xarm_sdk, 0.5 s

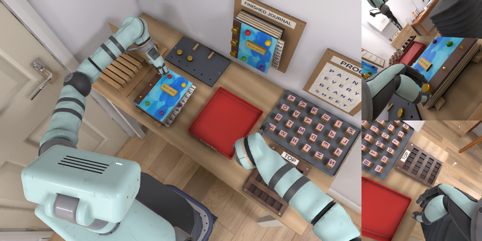R 393 -158 167, 28 65 -71, -28 -65 -71, 19, tips 12 24 104, 20 55 105, 5 56 105. L 549 275 64, -1 0 -100, 19 98 0, 19, tips 12 -22 105, 20 -54 105, 5 -54 105. Base. Camera 163 -223 1029, 24 29 -92, 54 -83 -12
right.set_servo_cartesian([392.5, -158.2, 167.0, -135.1, 0.0, -23.4])
right.set_gripper_position(204)
right.move_thumb(12.5, 23.6, 104.2)
right.move_index(20.0, 55.5, 105.2)
right.move_middle(5.4, 55.6, 105.2)
left.set_servo_cartesian([549.5, 274.9, 64.1, 179.8, -0.6, 169.1])
left.set_gripper_position(205)
left.move_thumb(11.5, -21.8, 104.6)
left.move_index(19.8, -53.8, 105.4)
left.move_middle(5.0, -53.8, 105.0)
base.move(0.0, 0.0, 0.0)

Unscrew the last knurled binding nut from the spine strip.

right.set_servo_cartesian([391.4, -156.7, 167.8, -135.2, -0.1, -23.4])
right.set_gripper_position(209)
right.move_thumb(12.3, 23.4, 104.3)
right.move_index(20.2, 56.0, 105.5)
right.move_middle(5.4, 55.8, 105.3)
left.set_servo_cartesian([548.2, 276.4, 64.0, 179.7, -0.4, 232.0])
left.set_gripper_position(0)
left.move_thumb(16.7, -50.3, 92.9)
left.move_index(17.5, -39.8, 99.8)
left.move_middle(4.8, -41.0, 98.5)
base.move(0.0, 0.0, -0.1)
